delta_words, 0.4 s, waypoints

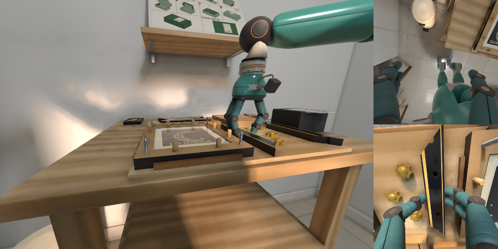R 163 96 334, 0 100 0, -98 0 -21, 31, tips 0 -25 145, 12 23 147, -12 23 146. L -278 -144 85, 0 100 0, 93 0 37, 126, tips 0 75 145, 12 -74 147, -12 -74 147. Base. Camera 926, 0 22 97, 100 0 0

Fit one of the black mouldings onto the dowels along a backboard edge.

R left 1 up 24 close 17t500537480i500470487m500471488 L right 0
